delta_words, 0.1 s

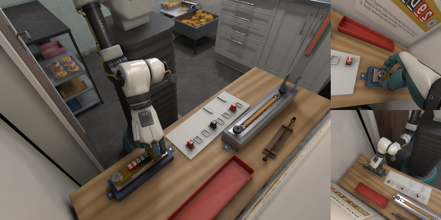R -62 472 293, -1 100 0, 31 0 -95, 30, tips 14 24 124, 24 69 125, 6 69 125, -10 41 59, -22 40 53. Base. Camera 551, -6 73 68, 100 8 0

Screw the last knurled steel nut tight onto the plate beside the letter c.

R right 0 ccw 28 tipright 1 open 1t500500500i500500500m500501500r500499504l501499504
